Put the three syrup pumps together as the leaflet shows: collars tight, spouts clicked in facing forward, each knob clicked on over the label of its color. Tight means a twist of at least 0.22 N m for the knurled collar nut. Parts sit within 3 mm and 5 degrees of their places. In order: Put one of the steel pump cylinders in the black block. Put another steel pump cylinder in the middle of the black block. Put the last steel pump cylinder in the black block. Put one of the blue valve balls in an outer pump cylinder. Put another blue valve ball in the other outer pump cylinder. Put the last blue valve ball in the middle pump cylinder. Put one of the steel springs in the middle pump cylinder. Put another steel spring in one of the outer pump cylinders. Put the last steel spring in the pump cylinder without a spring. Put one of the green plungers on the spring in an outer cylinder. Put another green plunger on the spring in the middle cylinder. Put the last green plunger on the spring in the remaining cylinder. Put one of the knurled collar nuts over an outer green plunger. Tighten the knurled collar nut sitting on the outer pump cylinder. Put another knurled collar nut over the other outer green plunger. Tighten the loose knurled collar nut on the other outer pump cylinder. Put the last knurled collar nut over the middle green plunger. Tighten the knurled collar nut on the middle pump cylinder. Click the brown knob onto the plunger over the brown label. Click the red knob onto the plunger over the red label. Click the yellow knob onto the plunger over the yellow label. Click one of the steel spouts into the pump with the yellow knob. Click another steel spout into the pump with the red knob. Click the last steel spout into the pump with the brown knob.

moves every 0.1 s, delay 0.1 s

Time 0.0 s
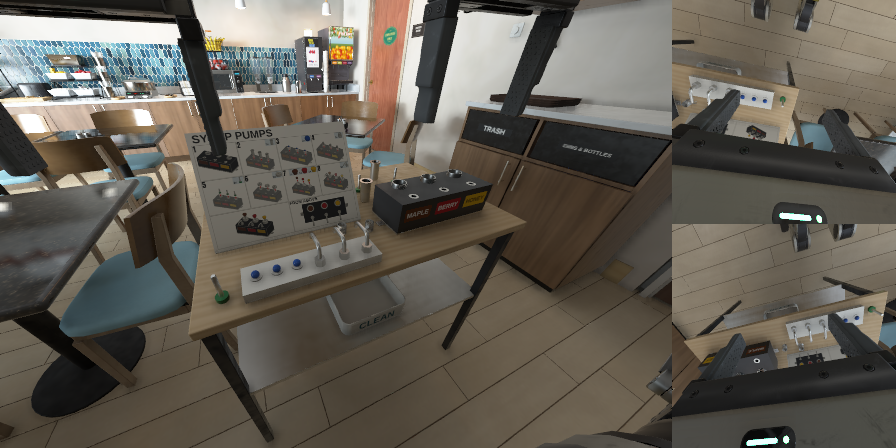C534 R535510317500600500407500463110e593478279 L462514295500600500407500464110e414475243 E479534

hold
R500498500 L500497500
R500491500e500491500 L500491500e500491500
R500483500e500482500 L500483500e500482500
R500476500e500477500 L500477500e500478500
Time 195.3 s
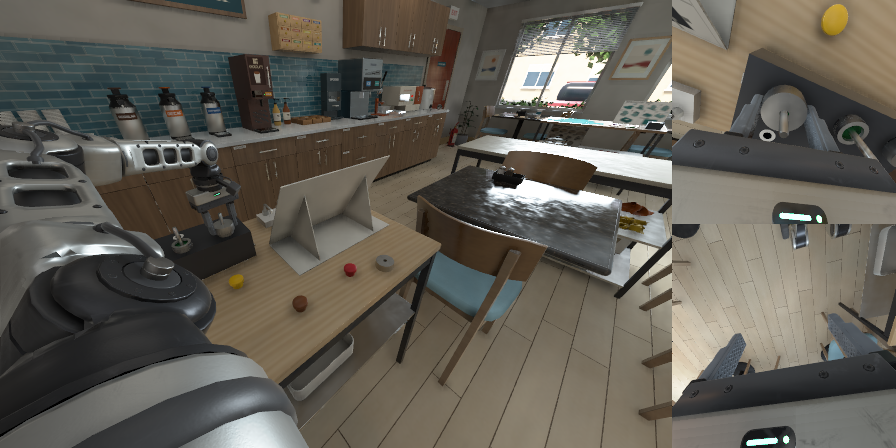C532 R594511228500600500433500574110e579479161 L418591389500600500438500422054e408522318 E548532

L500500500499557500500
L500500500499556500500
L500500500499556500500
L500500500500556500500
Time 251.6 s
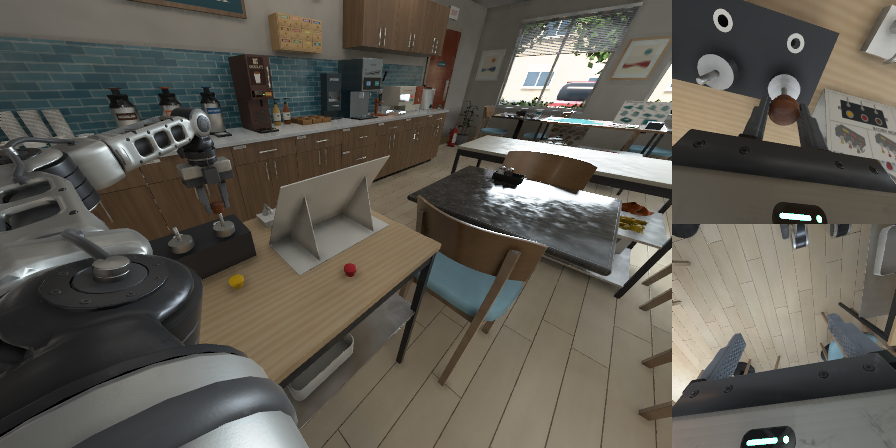C532 R594511228500600500433500574110e579479161 L419575389500600500573500568036e406528318 E548532

L499512501
L500513500
L500511500
L500512500
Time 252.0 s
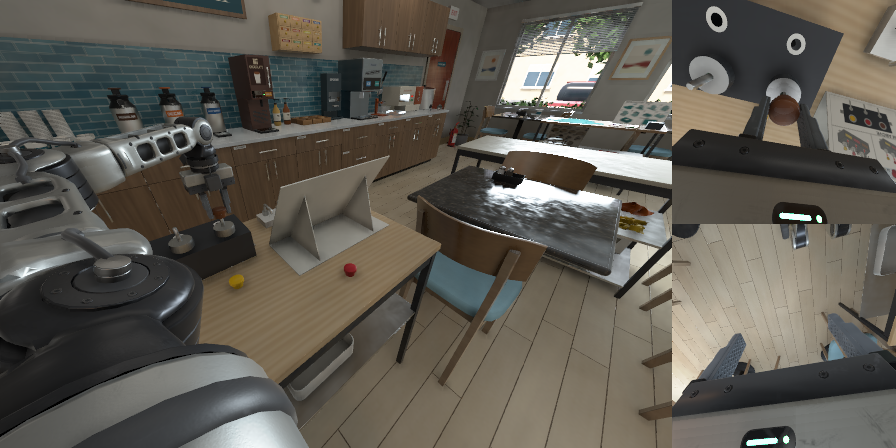C532 R594511228500600500433500574110e579479161 L418579389500600500573500568036e406528318 E548532

hold
hold
L500506501
L500500501
L500495501
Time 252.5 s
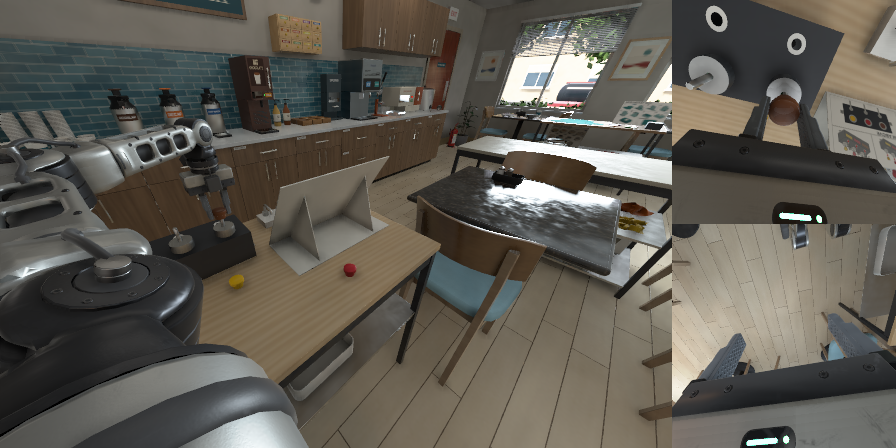C532 R594511228500600500433500574110e579479162 L418579389500600501573500568036e406528318 E548532

L501491500
L501491500
L500495500
L500496500
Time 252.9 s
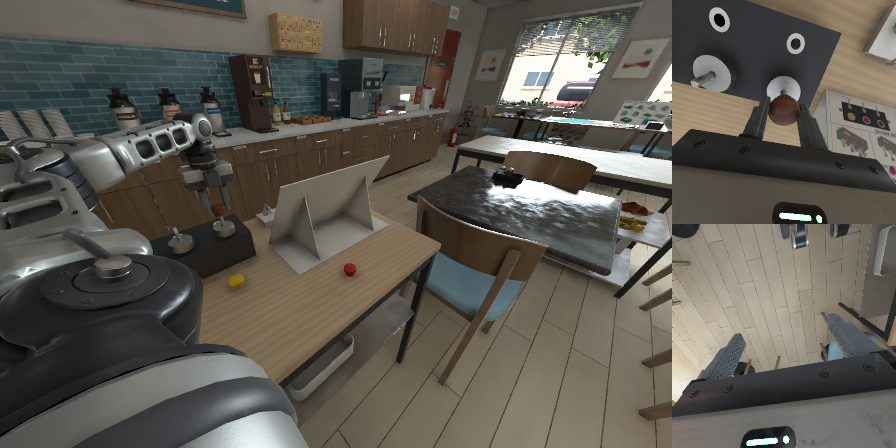C532 R594511228500600500433500574110e579479161 L418577389499600500573500568036e406528318 E548532

hold
hold
L500501500
L500506500
L500507500
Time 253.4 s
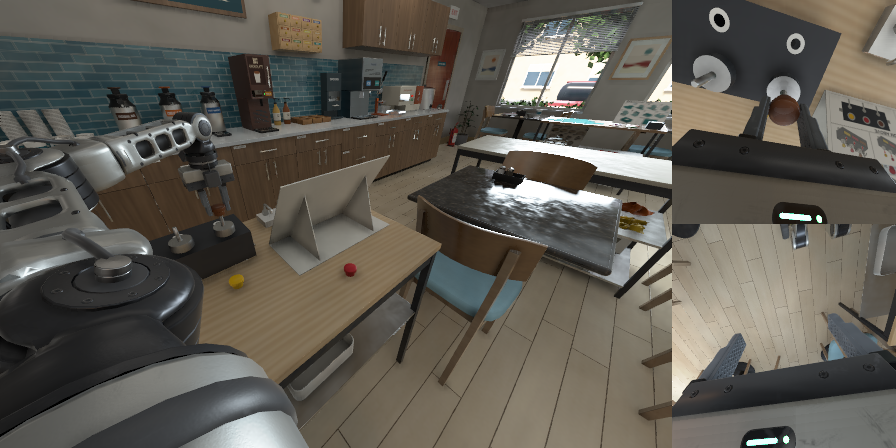C532 R594511228500600500433500574110e579479161 L418577389500600500573500568036e406528318 E548532

L500505500500500500510
L500502500
L500501500
hold
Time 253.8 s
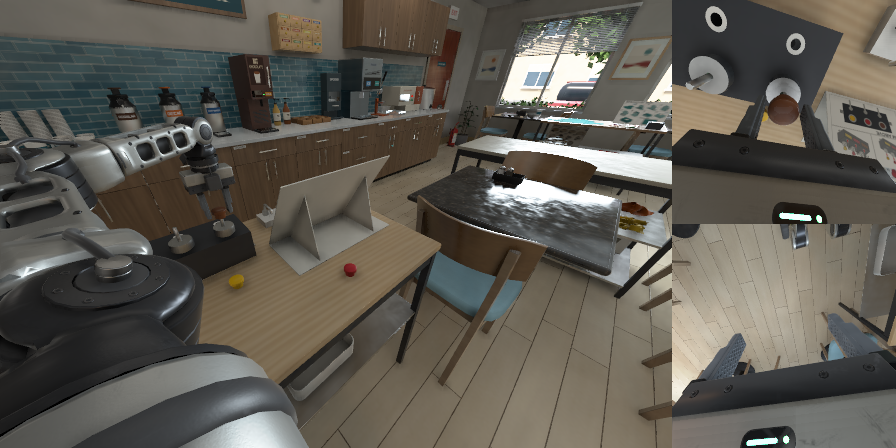C532 R594511228500600500433500574110e579479161 L418579389500600500573500568046e406528318 E548532

L500499500
L500492500
L501483499
L505477495
L511476489500500500510e497502497
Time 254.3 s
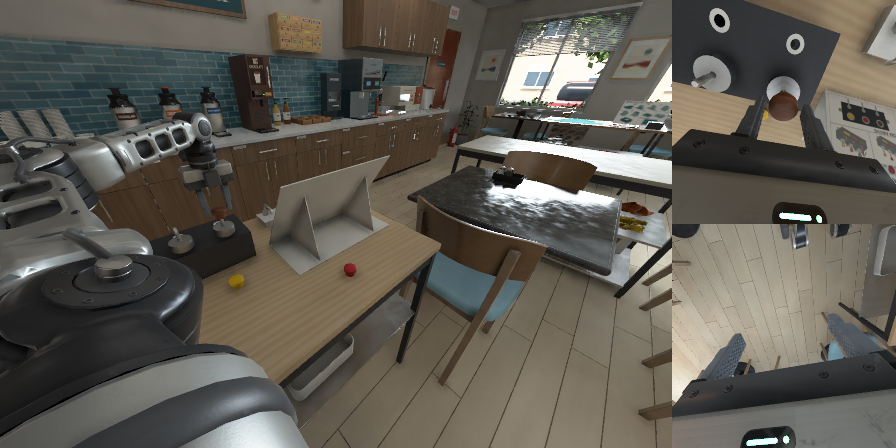C532 R594511228500600500433500574110e579479161 L418575389500600500573500568046e406528318 E548532

L521479480e493500490
L531484471e491497487
L539490467
L544494467
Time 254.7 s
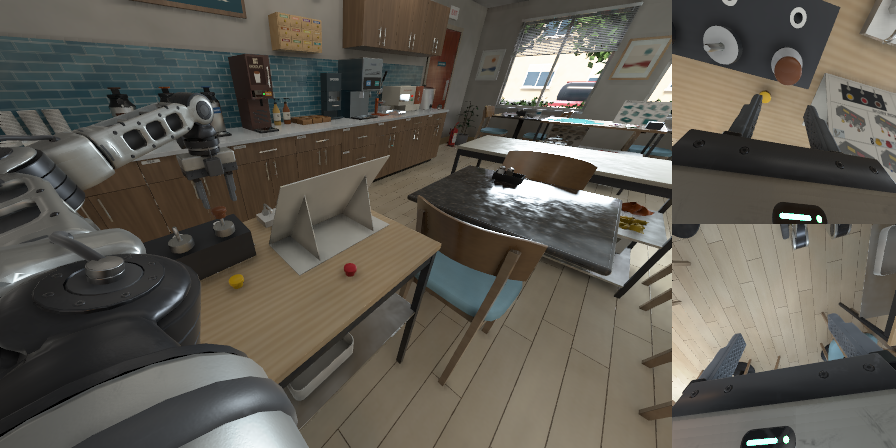C532 R594511228500600500433500574110e579479161 L427566381499600501573500568056e404527314 E548532

L548499470
L550503473
L552506478
L554508483
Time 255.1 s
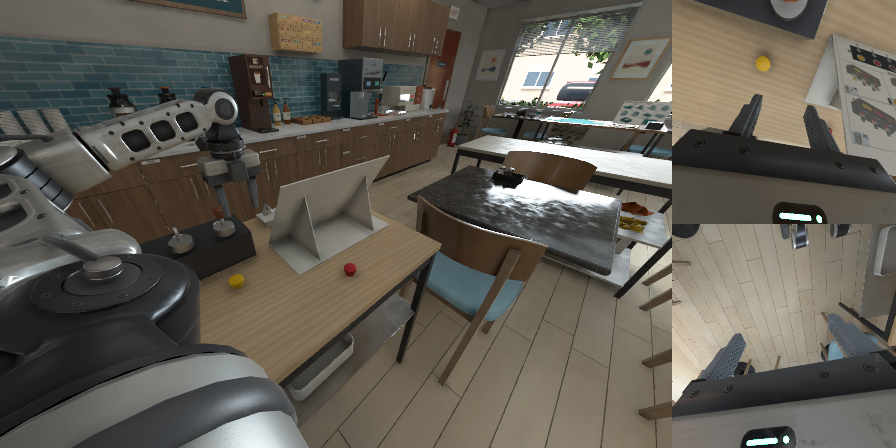C532 R594511228500600500433500574110e579479161 L447565368499600501573500568056e403527313 E548532

L555510489
L554512493
L554514498
L554515503
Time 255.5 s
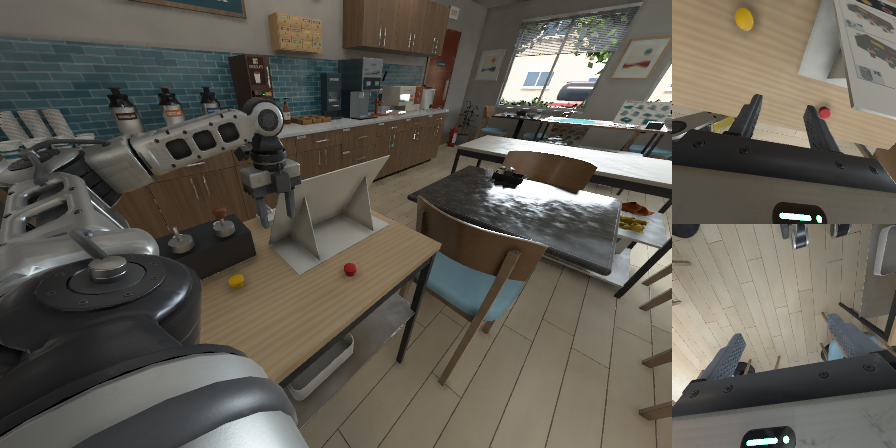C532 R594511228500600500433500574110e579479161 L470569363499600500573500568056e411530324 E548532

L553517507
L551520510e541515527
L548523513e541513522
L545525516
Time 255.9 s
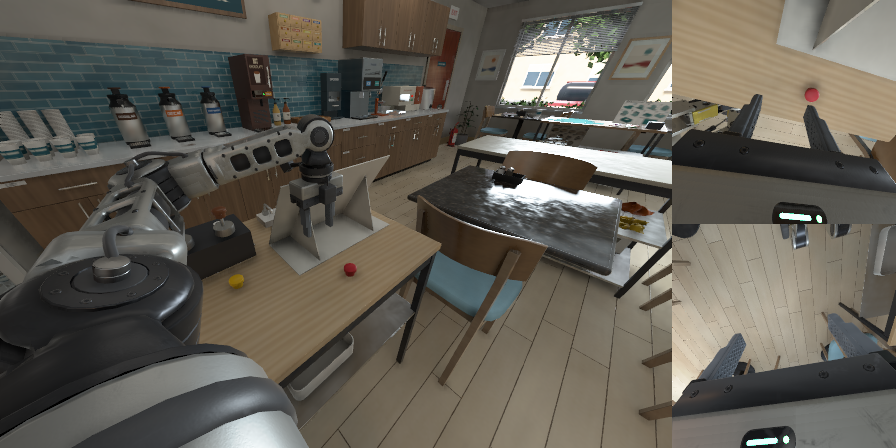C532 R594511228500600500433500574110e579479161 L493577365500600500573501568056e428538337 E548532

L538530515
L529533513
L516537508
L505541504
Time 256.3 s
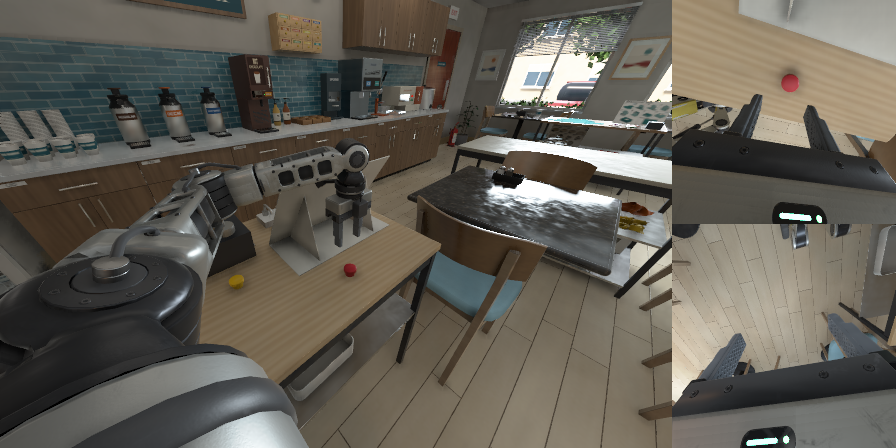C532 R594511228500600500433500574110e579479161 L509589371499600500573501568056e444544343 E548532

L500540502
L499535500
L499526500
L500517500
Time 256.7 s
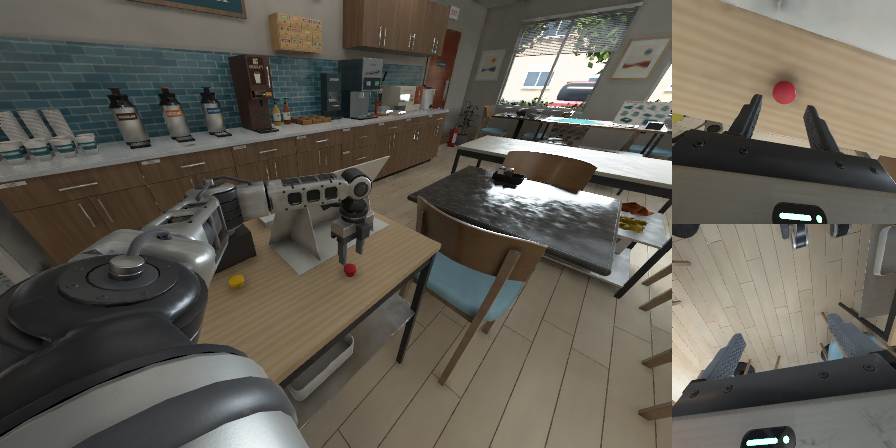C532 R594511228500600500433500574110e579479161 L511606372500600500573500568056e445549343 E548532

L500508500
hold
hold
hold
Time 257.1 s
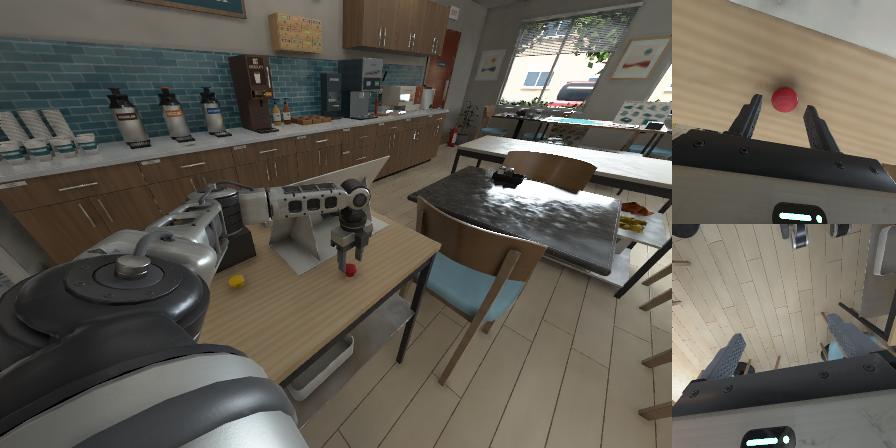C532 R594511228500600500433500574110e579479161 L511610372500600500573500568056e445551343 E548532

L500507501
L500513502
L500516501
L500515500
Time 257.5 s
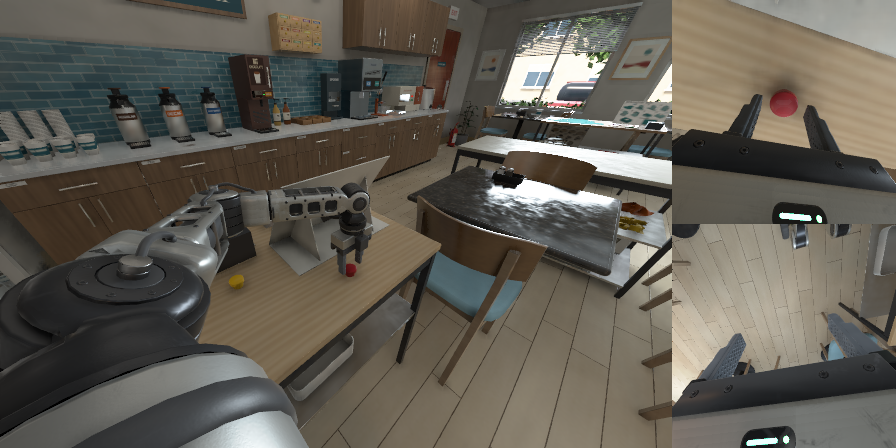C532 R594511228500600500433500574110e579479161 L511614373500600500573500568056e445552342 E548532

L500511500
L500506500
hold
hold
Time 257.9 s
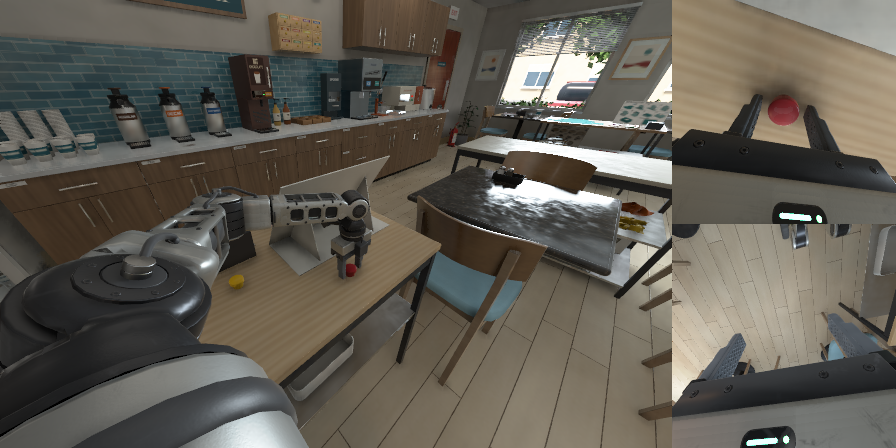C532 R594511228500600500433500574110e579479161 L511618373500600500573500568056e446553342 E548532

L500500500500500500469
hold
hold
hold
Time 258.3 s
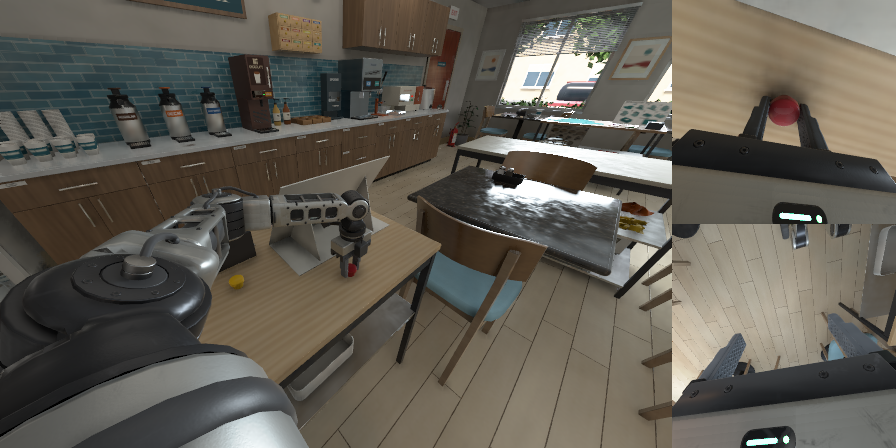C532 R594511228500600500433500574110e579479161 L511618373500600500573500568036e446553342 E548532

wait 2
L500491500
L500480500
L500466500e498486503
L500457500
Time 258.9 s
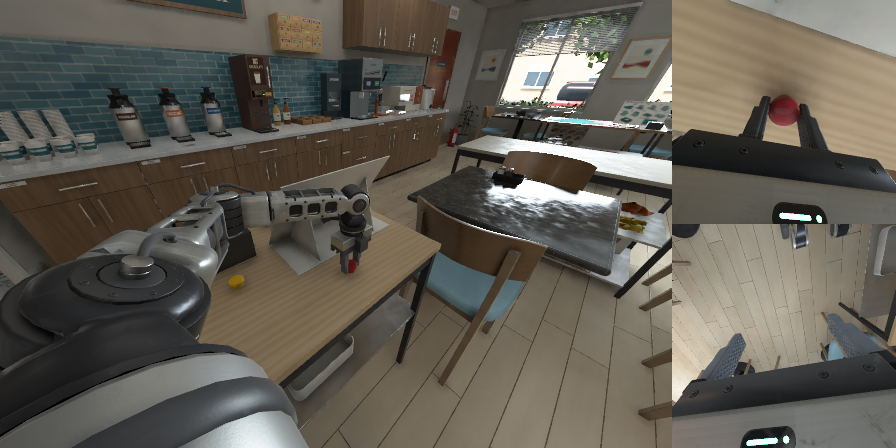C532 R594511228500600500433500574110e579479161 L511612372500600500573500568036e445552342 E548532

L500454500
L499455499
L493462496
L485469491500499500500
